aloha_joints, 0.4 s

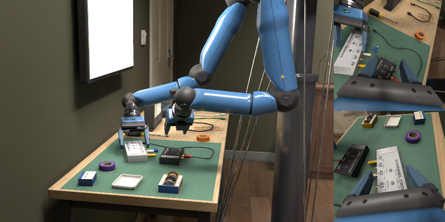R joints -5 19 57 50 -86 75, 498 -8 42, -15 76 -63, 98 19 0, 92. L joints -7 -21 115 45 -80 106, 338 28 111, 14 -72 -68, -98 -19 0, 60. Torso joints 713. Base. Camera 348 1521 481, 2 -98 -19, -100 -2 1
[-0.118, -0.358, 2.006, 0.793, -1.394, 1.842, 0.64, -0.085, 0.332, 0.995, 0.881, -1.497, 1.317, 0.98, 0.713, 0.000, 0.000, 0.000]

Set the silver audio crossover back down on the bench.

[-0.119, -0.358, 2.006, 0.792, -1.394, 1.842, 0.64, -0.005, 0.266, 1.259, 0.872, -1.687, 1.420, 0.98, 0.713, 0.000, 0.000, 0.000]
